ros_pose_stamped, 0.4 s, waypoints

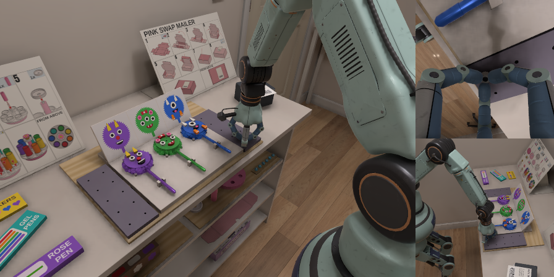R 372 -270 30, 0 1 -100, 46 -89 -1, 10, tips 0 -12 132, 12 7 132, -12 6 133. Base. Camera 60 393 606, 44 -65 -62, -80 -59 4
pose: {position: {x: 0.3716, y: -0.2700, z: 0.0302}, orientation: {x: -0.971, y: -0.239, z: 0.001, w: 0.003}}
gripper: {position: 0.0103}
thumb: {thumb_x: 0.0000, thumb_y: -0.0123, thumb_z: 0.1324}
index: {index_x: 0.0121, index_y: 0.0068, index_z: 0.1320}
middle: {middle_x: -0.0117, middle_y: 0.0064, middle_z: 0.1325}
base: {forward: 0.0000, left: 0.0000, turn_left: 0.000}

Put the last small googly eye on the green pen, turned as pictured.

pose: {position: {x: 0.3935, y: -0.2486, z: 0.0751}, orientation: {x: -0.954, y: -0.300, z: 0.001, w: 0.003}}
gripper: {position: 0.0000}
thumb: {thumb_x: 0.0000, thumb_y: -0.0083, thumb_z: 0.1299}
index: {index_x: 0.0062, index_y: 0.0037, index_z: 0.1280}
middle: {middle_x: -0.0061, middle_y: 0.0039, middle_z: 0.1285}
base: {forward: 0.0000, left: 0.0001, turn_left: 0.000}
